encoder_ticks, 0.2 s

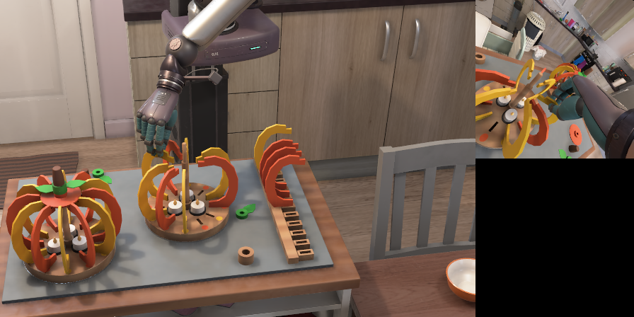R joints -18 56 -62 119 -42 -32 82, 479 -283 175, 13 -15 -98, 72 -66 20, 2, tips 16 42 124, 21 60 125, 3 57 127, -10 40 66, -22 39 59. Torso joints 821. Base. Camera 1829 -634 1076, -77 31 -56, 37 93 1
1847,2690,1340,3405,1567,1684,2977,2,16,42,124,21,60,125,3,57,127,-10,40,66,-22,39,59,821,0,0,2048

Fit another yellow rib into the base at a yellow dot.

1843,2660,1331,3405,1532,1700,2990,4,16,40,124,21,62,125,3,59,127,-10,40,66,-21,39,59,820,0,0,2048
